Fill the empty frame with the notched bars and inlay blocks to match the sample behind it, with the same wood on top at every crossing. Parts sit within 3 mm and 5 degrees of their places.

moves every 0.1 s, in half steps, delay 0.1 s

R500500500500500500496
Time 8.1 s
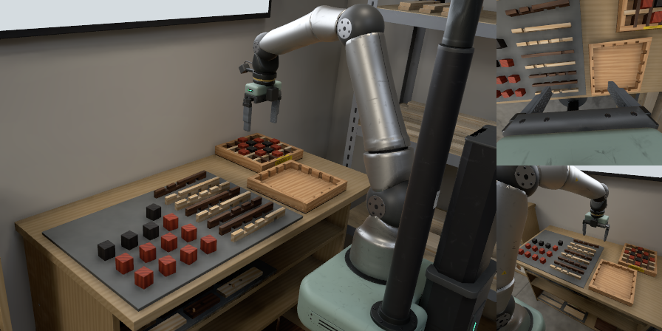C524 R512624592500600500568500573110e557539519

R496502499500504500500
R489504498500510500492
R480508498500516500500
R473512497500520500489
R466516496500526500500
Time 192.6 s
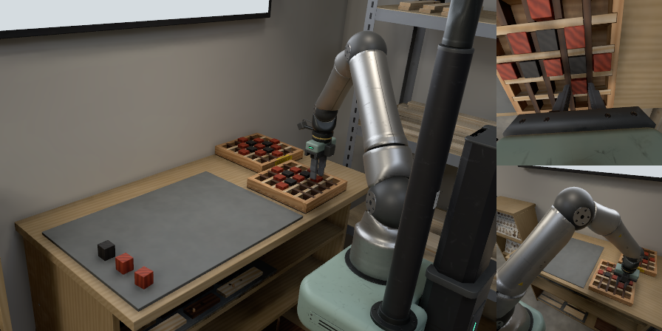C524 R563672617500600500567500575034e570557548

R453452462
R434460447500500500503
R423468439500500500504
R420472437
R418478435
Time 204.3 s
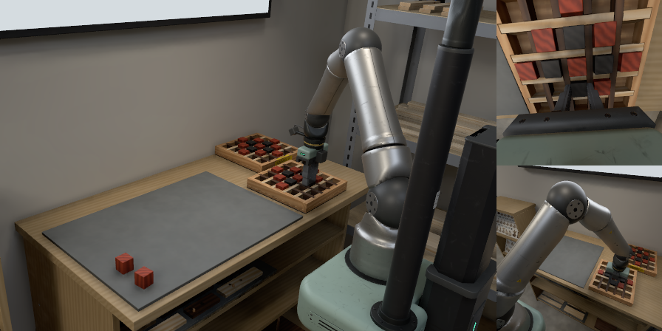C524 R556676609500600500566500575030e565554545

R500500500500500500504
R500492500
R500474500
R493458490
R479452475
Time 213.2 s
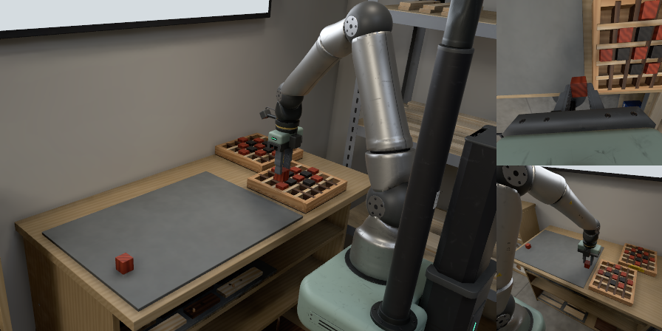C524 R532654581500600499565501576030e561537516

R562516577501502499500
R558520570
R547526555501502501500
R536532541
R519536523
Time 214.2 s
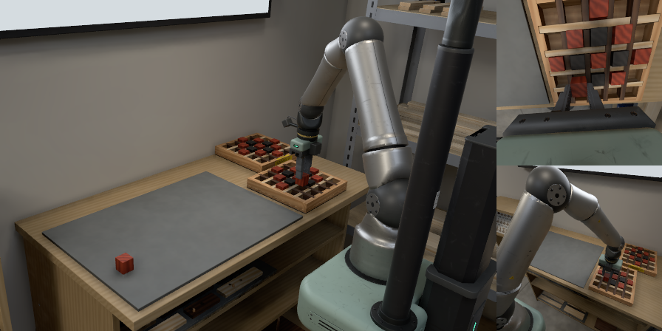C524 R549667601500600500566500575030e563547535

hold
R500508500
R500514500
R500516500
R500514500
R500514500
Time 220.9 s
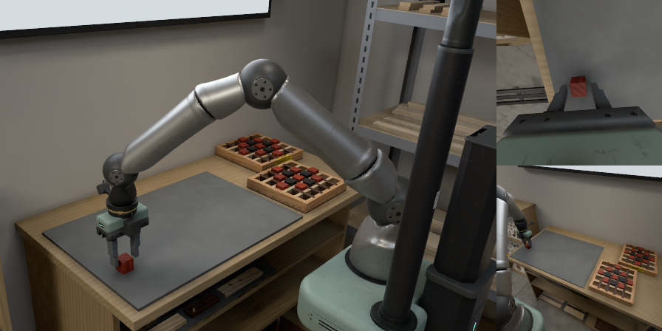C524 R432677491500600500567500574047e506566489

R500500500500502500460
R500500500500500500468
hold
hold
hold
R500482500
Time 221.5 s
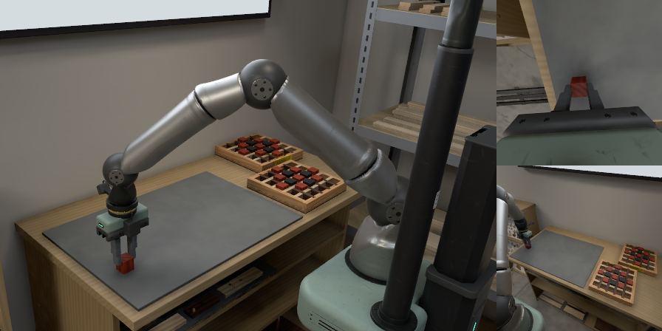C524 R432677491500600500567500574030e506565489

R500462500
R504442504
R515434514
R540438534
R564452554
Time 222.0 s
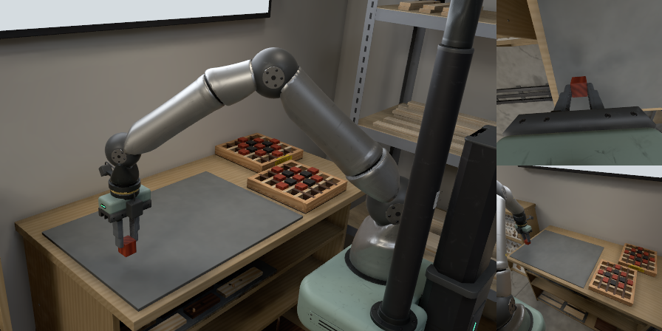C524 R436663494500600500567500574030e514557490

R579464565
R582474568
R581480569
R582484570
R583486569
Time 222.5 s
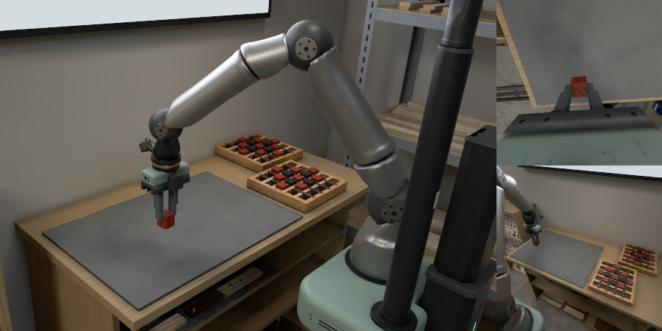C524 R458655513499600500567501574030e530544496

R583488569
R582490570
R585492570
R585492570
R582494570
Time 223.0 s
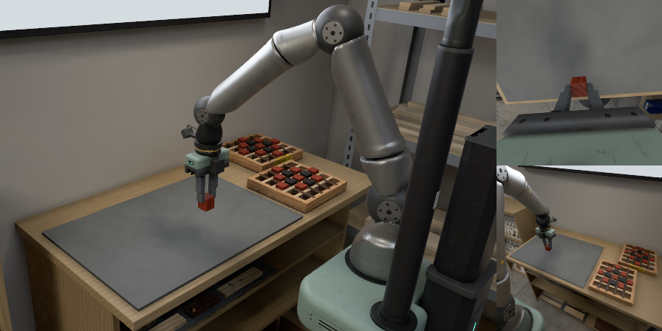C524 R481653532499600500567501574030e545537501

R582496570
R585496570501498499500
R585496570
R583500572
R582500570
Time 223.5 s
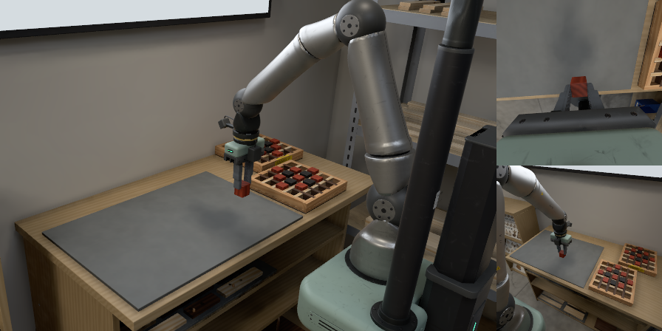C524 R505652552500600500567500575030e555535504

R583500569
R585502570
R583504572
R583504572
R583504569
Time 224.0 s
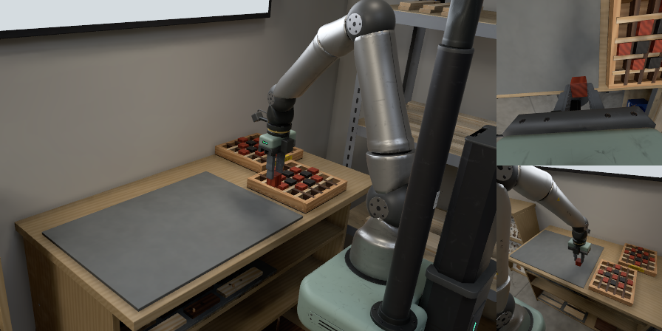C524 R528653571500600500567500575030e561535511

R582506570500500500500
R582508570
R583512572
R583512569
R576516565
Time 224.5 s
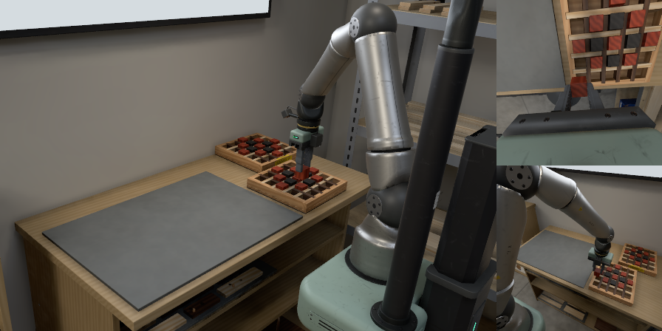C524 R551655591500600500567500575030e565539522

R567520557
R556526546
R544530535
R525536520
R507536507
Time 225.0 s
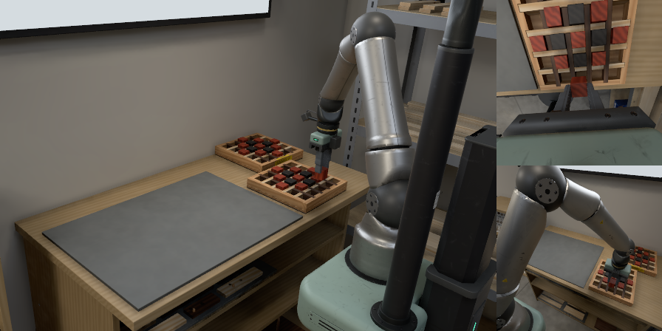C524 R564663602500600500567500575030e568545534

R500528500
R499516499
hold
hold
R500500500
hold
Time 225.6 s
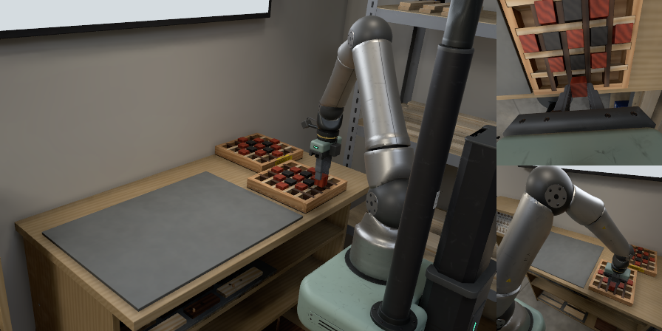C524 R564667602500600500567500575030e568546536

hold
R499506501
R499514501
R500516500
R500514500
R500514500
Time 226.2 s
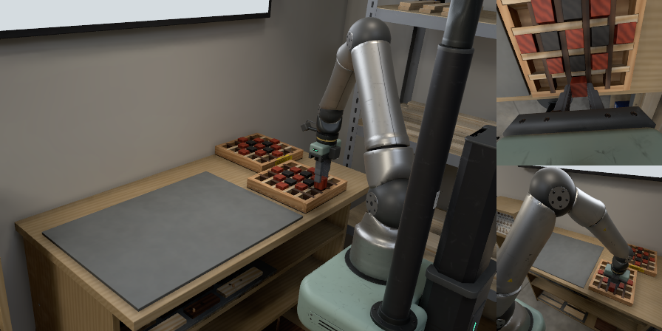C524 R564670602500600500567500575030e567547537

R500514500
R500516500
R500520500
R500518500
R500516500
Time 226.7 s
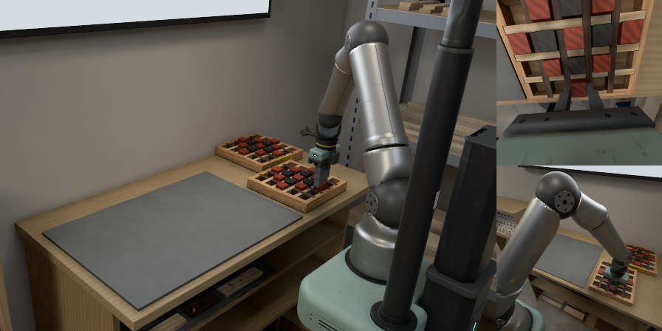C524 R564675602500600500567500575030e567550540

R500510500
R500506500
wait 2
R500502500500500500510
R500502500500500500504
R500498500
R500484500
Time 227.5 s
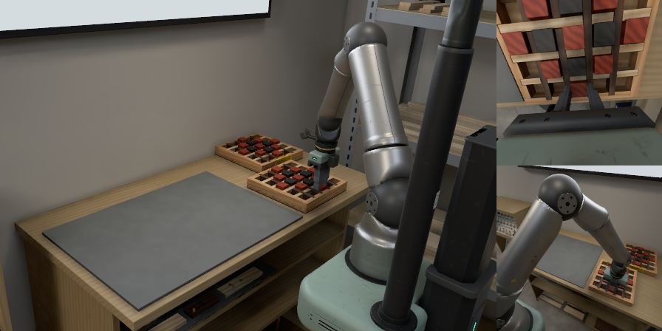C524 R564676602500600500567500575030e567551541

R499464499500500500512
R494444492
R485432484500500500524
R467430464
R450434445500500500524
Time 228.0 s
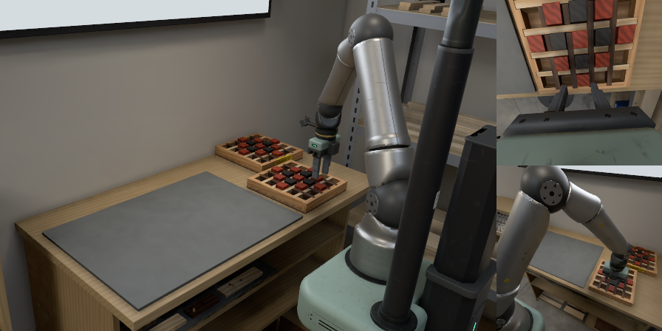C524 R562663599500600500567500575057e567545534

R438442434
R435452429499500499508
R432458426
R431462425499500501503
R431466425
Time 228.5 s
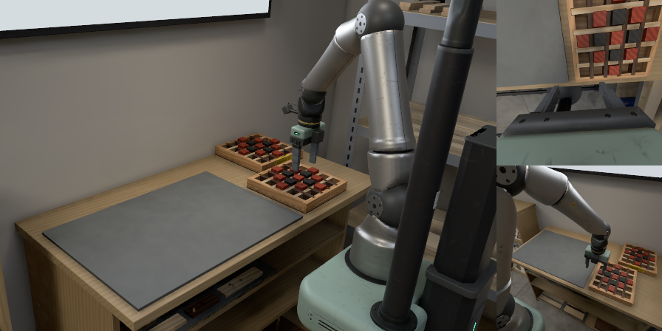C524 R542648578500600500567500575080e566534510

R432470426
R439476433
R448480444
R460484458
R473490470
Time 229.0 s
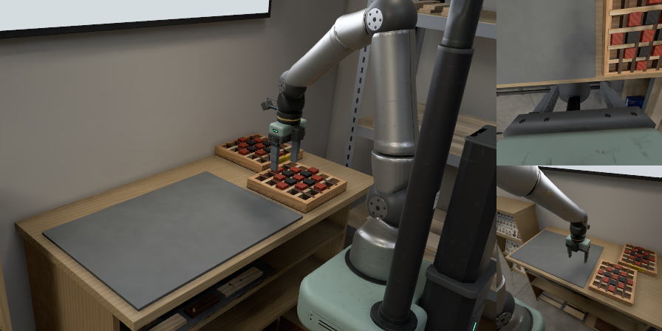C524 R527641562500600500567500575080e568531499

R487496485
hold
hold
hold
hold
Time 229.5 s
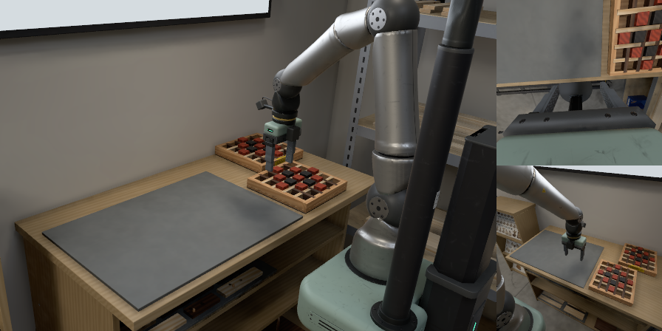C524 R525641560500600500567500575080e568531498

hold
hold
hold
hold
hold
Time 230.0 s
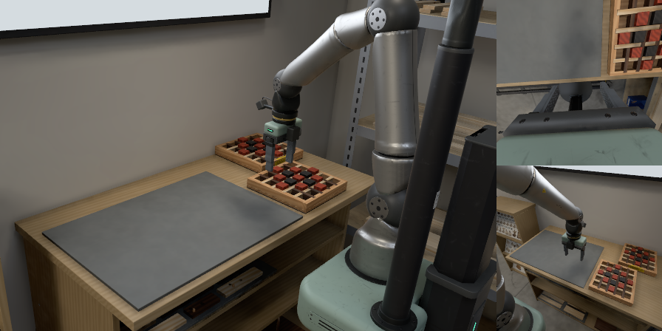C524 R525641560499600500567500575080e568531498

done
